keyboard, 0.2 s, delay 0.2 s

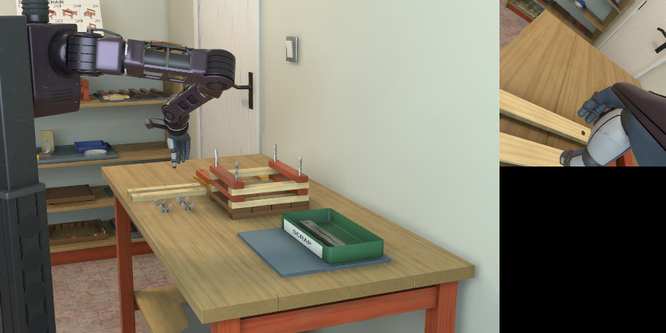R -226 440 1967, -1 100 0, -4 0 100, 46, tips 13 10 105, 18 69 105, 3 69 105, -11 69 102, -23 71 91. Base. Camera 544, 0 23 97, 100 1 0

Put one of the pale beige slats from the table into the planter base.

> a9 f13 w9 q4 x1
